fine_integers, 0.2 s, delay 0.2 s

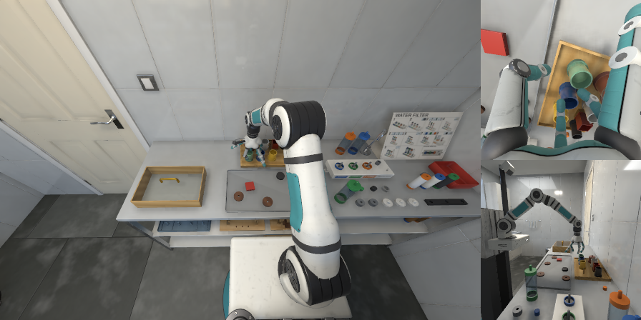R 655 115 111, 1 0 -100, 80 -60 1, 63, tips 0 -39 147, 113 -36 129, 23 32 146, -23 32 146, -111 -36 131. Base. Camera 20 187 820, 64 -1 -77, -1 -100 0
65491,11480,11052,28068,14055,112,6286,0,-3945,14659,11277,-3637,12933,2338,3226,14629,-2288,3158,14638,-11116,-3624,13077,0,0,0

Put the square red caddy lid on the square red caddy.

55625,12174,9277,29339,11234,-51,6314,0,-3940,14660,11277,-3628,12950,2343,3251,14624,-2293,3177,14632,-11266,-3678,12966,5,0,-1
